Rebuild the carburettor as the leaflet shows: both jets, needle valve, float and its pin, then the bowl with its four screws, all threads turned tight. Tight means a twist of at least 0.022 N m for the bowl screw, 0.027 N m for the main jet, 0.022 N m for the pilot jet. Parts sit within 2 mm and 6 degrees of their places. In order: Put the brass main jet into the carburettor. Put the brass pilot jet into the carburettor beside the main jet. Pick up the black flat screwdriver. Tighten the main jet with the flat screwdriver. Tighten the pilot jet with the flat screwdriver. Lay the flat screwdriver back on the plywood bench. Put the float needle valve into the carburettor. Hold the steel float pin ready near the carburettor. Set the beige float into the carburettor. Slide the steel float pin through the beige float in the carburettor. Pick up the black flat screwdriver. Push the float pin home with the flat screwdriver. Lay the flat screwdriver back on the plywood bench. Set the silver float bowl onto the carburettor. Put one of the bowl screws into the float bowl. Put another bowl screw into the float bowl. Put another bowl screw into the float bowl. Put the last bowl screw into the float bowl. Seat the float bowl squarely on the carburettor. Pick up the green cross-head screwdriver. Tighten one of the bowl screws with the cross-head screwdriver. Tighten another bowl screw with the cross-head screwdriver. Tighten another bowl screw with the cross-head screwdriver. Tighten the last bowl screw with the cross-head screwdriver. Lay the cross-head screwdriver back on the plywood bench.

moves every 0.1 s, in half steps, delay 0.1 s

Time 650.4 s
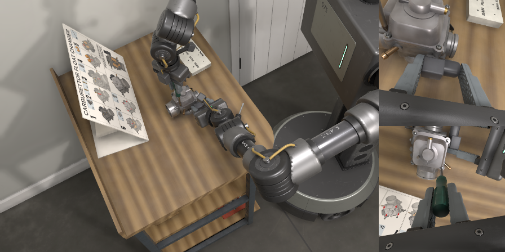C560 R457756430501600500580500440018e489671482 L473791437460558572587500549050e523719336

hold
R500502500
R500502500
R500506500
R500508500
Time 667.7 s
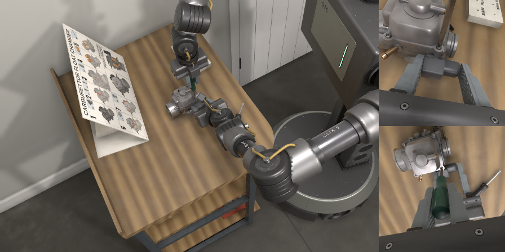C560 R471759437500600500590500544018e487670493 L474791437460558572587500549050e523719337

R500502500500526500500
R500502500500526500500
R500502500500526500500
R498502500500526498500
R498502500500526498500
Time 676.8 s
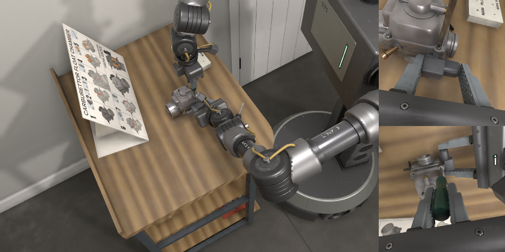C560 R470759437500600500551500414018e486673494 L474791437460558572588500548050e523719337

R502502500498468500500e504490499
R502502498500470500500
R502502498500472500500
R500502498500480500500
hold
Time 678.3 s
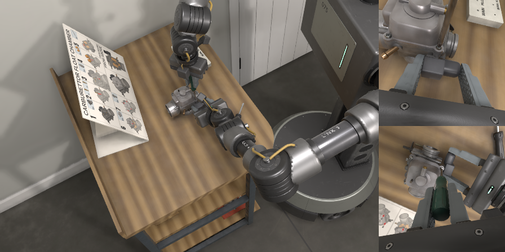C560 R470759436500600500589500454018e488669493 L474791437460558571587500549050e523719336

hold
R500498500498500500490
R500494500
R500490500
R500490500500494500500
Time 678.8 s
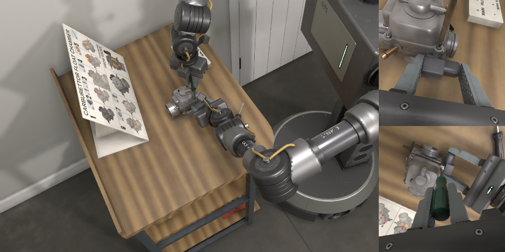C560 R470758436500600499589500454018e488669493 L474791437460558571587500549050e523719336

R500494500500462500500
R500498500500426500500e510480492
R502500500500404500500
R502500500500400500500
R502500500500402500500
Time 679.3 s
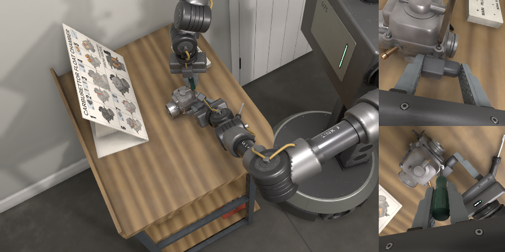C560 R471758436500600499600500502018e489666492 L474791437460558572587500549050e523719337

R502500500500400500500e514478488
R502498500500400502500
R502498500500406502500
R502498500500438500500
hold
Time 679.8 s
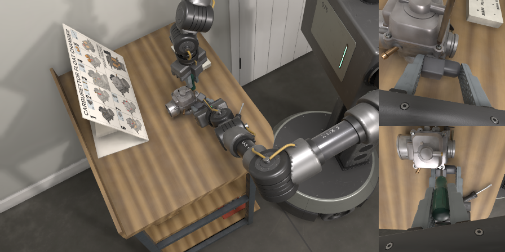C560 R471758437500600500567500574018e492661491 L474791437460558571587500549050e523719337

R500500500
R500502500500500500500
hold
R500504500
R500506500
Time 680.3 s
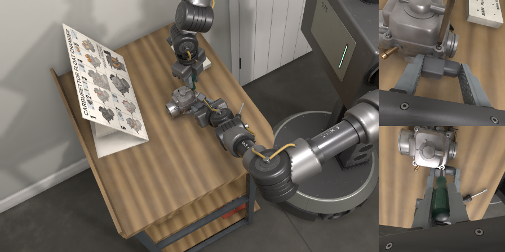C560 R471758436500600500563500578018e492661490 L474791437460558571587500549050e523719337

R500508500
R500506500
hold
hold
R500500502
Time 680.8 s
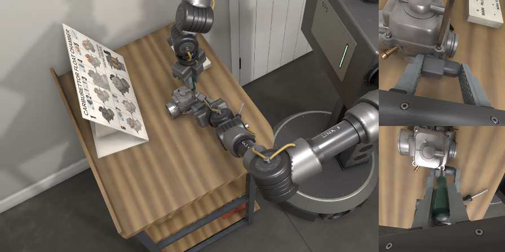C560 R471758436500600500563500577018e492662490 L474791437460558571587500549050e523719337

R500494502
R500492502
hold
R500498500
R500502500
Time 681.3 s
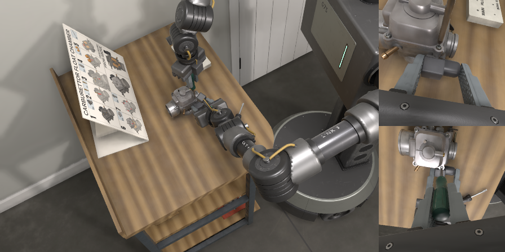C560 R471758437500600500563500577018e492661490 L474791437460558571587500549050e523719337

hold
R500504500
R500506500
R500508500
R500506500
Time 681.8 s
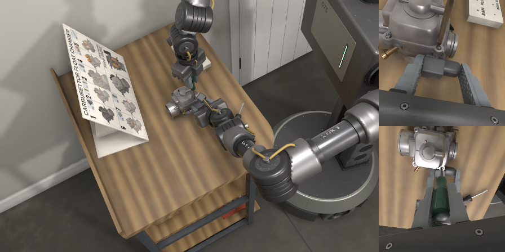C560 R471758437500600500563500577018e492662490 L474791437460558571587500549050e523719337

hold
hold
R500500502
R502494502
hold
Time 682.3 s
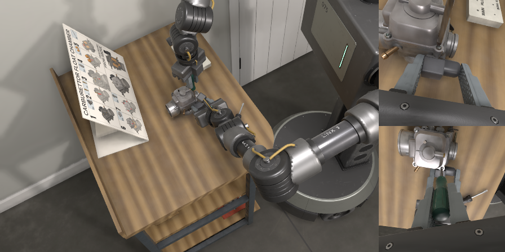C560 R471758437500600500563500577018e492661491 L474791437460558571587500549050e523719337

R502494500
R500498500
hold
R500502500
R500504500
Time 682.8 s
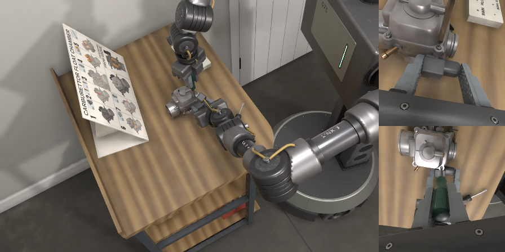C560 R471758437500600500563500577018e492661491 L474791437460558571587500549050e523719337

R500506500
R500508500
hold
hold
R502500498
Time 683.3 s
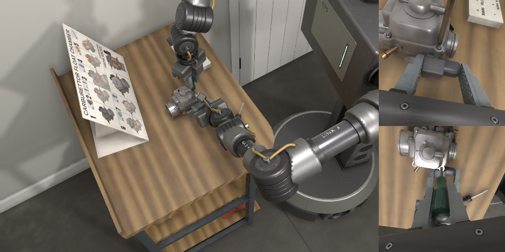C560 R471758437500600500563500577018e492662490 L474791437460558571587500549050e523719337

R502494498
R502492498
hold
R500498500
R500502500
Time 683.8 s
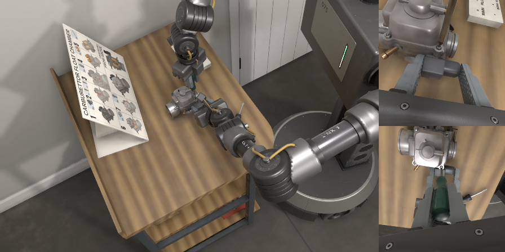C560 R471758437500600500563500577018e492661491 L474791437460558571587500549050e523719337

hold
R500504500
R500506500
R500508500
R500506500
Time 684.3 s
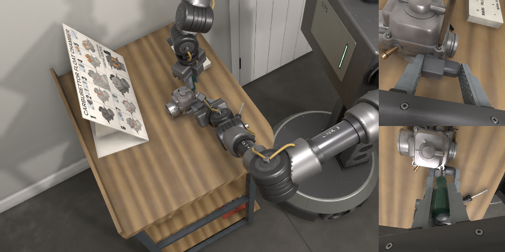C560 R471759437500600500563500577018e492662490 L474791437460558571587500549050e523719337

hold
hold
R500504500
R500504500498506500500e502498500
R500506498500544500500
R500506498500586500500
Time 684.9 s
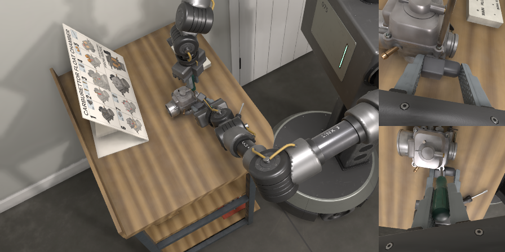C560 R471759437500600500566500575018e492662490 L474791437460558571587500549050e523719336

R498506498500614500500
R498506500498610500500e484524511
R498504500498574500500
hold
hold
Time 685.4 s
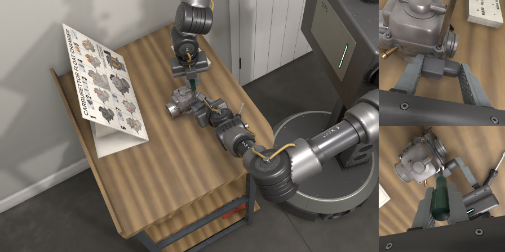C560 R471759436500600500600500510018e489666491 L474791437460558571587500548050e523719337

hold
hold
R500506500498534500500
R498506500498562500500
R498506500498554500500
hold
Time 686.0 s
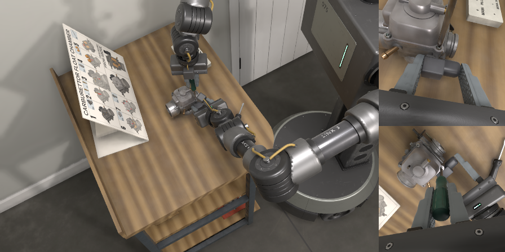C560 R471759436499600500599501486019e488668492 L474791436461557572588500548050e523719336

R500504500500510498500
hold
R500498500500500500500
hold
hold
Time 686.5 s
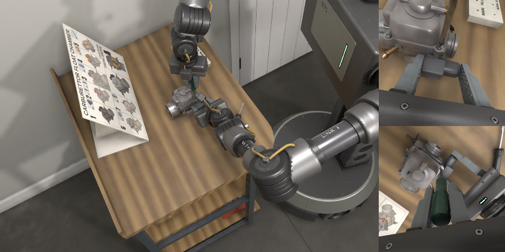C560 R470760436500600500598500479019e488669492 L474791437460558571587500549050e523719337

hold
R500478500
R502458500500498500500
R508452503500492500500
R515462507500480500500e517466509
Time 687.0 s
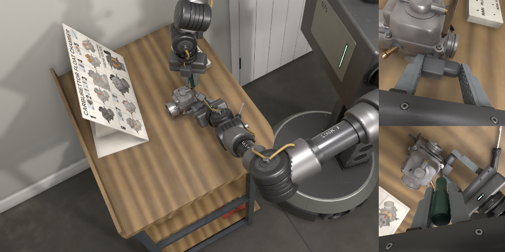C560 R471755436500600500598500480019e489666493 L474791437461558572587500549050e523719337

R528472513500462500500
R540476517500444500500
R551480523500428500500
R556478526500420500500
R560476529500416500500e523462531
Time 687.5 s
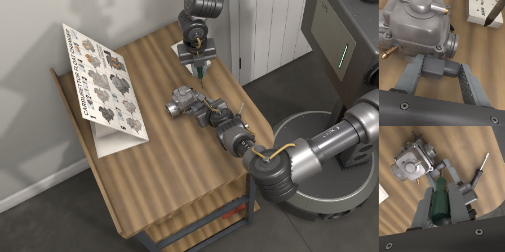C560 R479749440500600500597501522019e492659497 L474791437460558572587500549050e523719337

R560476527500416498500e526462527
R560478527500416498500e526464527
R560478527500416498500
R560476529500414500500
R558476527500416500500
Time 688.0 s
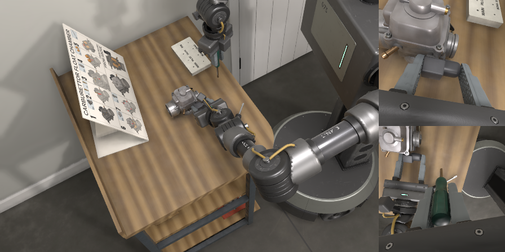C560 R494743447500600500559500581019e498650505 L474791437460558572587500549050e523719336

R552480526500416500500
R542484524500416500500e521476520
R525490519500416500500
R509494516500414500500
R488502510500414500500
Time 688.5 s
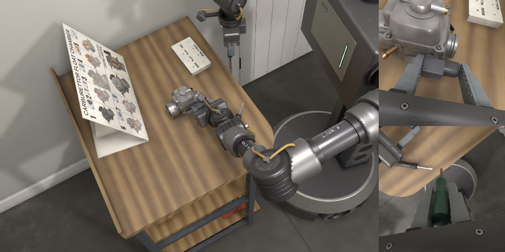C560 R504739452500600499491501600019e503644511 L474791437460558571587500549050e523719337

R470508507500416500500e495506503
R453516504500416500500e492510497
R439520499500416500500
R431522498500416502500
R427524497500414502500
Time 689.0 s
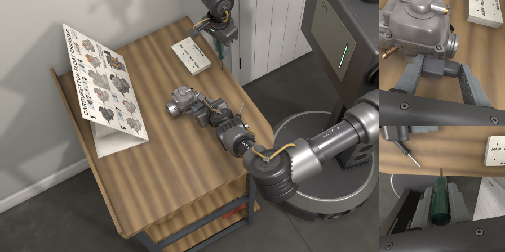C560 R493743453501600500423501564019e500647511 L474791437460558571587500549050e523719337

R427524497500414502500
R427524497500414502500e487516479
R427522497500414502500e485518479
R429522497500414502500e479528482
R429522497500416500500e472540487
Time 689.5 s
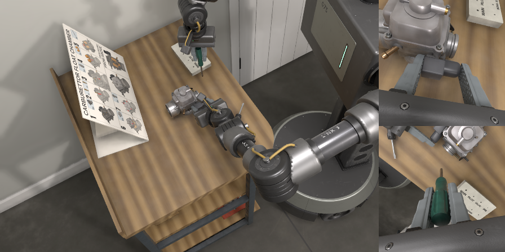C560 R475748453500600500400500497019e496653507 L474791437460558571587500549050e523719337

R431524498500420500500e474538485
R443520498500432502500e480532484
R458514498500448502500e483528491
R478506498500470502500e488520498
hold
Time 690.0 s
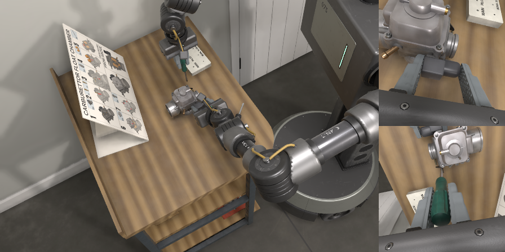C560 R463753453500600500414500450019e492659504 L474791437460558572587500549050e523719336

R500500500
hold
hold
R500516502500490500500
R500532502500480498500
R500530502500482498500
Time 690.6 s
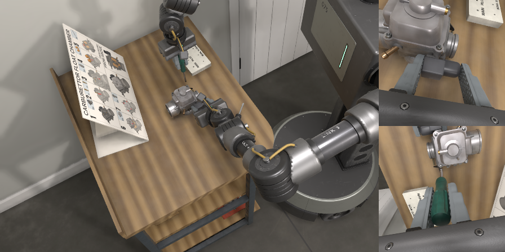C560 R462754453500600500416500446019e491661504 L474791437460558572587500549050e523719337

hold
hold
R502500500
hold
R500504500
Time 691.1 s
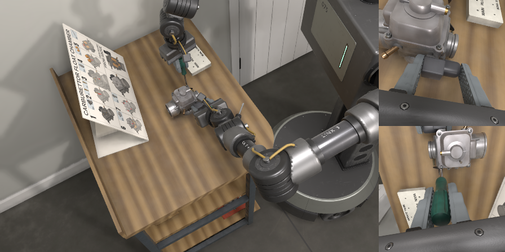C560 R462758453501600500420500440019e489663504 L474791437460558572587500549050e523719337

R500506500
R500508500
R500506500
hold
hold
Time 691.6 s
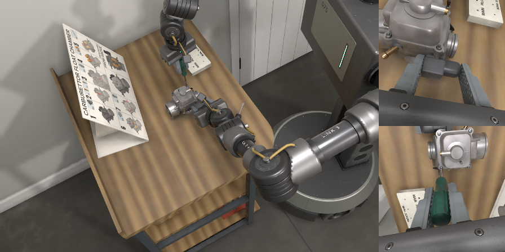C560 R462759453501600500420500440019e489664504 L474791437460558572587500549050e523719337

R504504501500546500500
R506506501500594500500
R506506501500624500500
R506506501500628500500
R504506501500628498500e490522508
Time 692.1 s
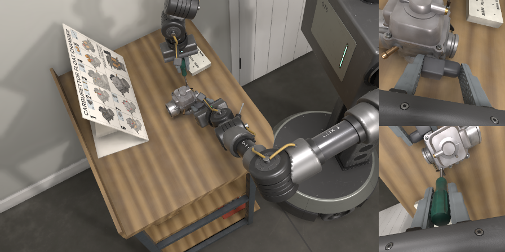C560 R463759453500600500400500496019e487668506 L474791437460558571587500549050e523719337

R506506499500628498500
R504506499500630498500
R505506497502628498500e492518501
R505506497500628498500e498504498
R503506494500628498500
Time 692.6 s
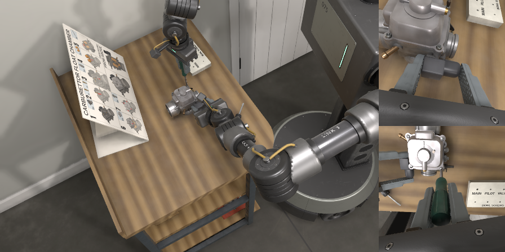C560 R464759452500600500439500580019e486671507 L474791437460558571587500549050e523719337

R503506494500628498500e501500494
R501506494500628498500
R501506496500628498500e499502496
R499506496500628500500e499504496
R497504495500628500500e498504498
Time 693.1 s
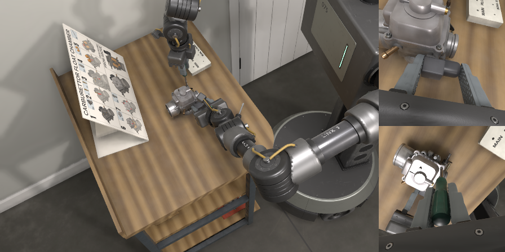C560 R464759451500600500550500586019e486671506 L474791437460558571587500549050e523719337

R496504497500628500500e499502496
R494504497500628498500e496508497
R494504499500630500500e500498498
R496504501500630500500e500502500
R495504503500628500500e498504502
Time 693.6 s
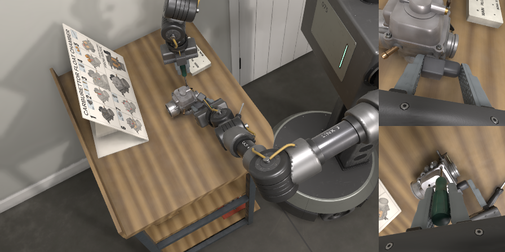C560 R463759450500600500600500497019e486671505 L474791437460558571587500549050e523719337

R495504503500626500500e500502502
R495504503500618498500
R498504502500580500500
R500504502500536500500
hold
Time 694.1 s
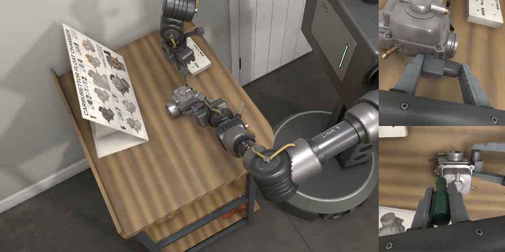C560 R462759451500600500563500423019e485673505 L474791437460558571587500549050e523719337

hold
R500498500
R500492500
R500490500
R500490500500492500500
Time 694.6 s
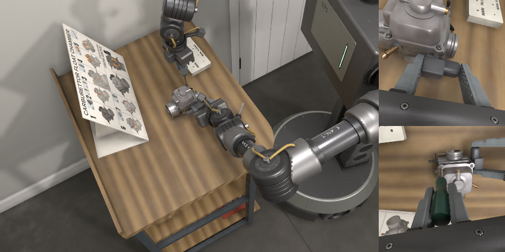C560 R462758451500600500560500420018e485672506 L474791437460558572587500549050e523719336

R502494498500452500500e507484495
R503498496500408500500
R505500497500382500500
R504500499500374500500
R506500501500374500500
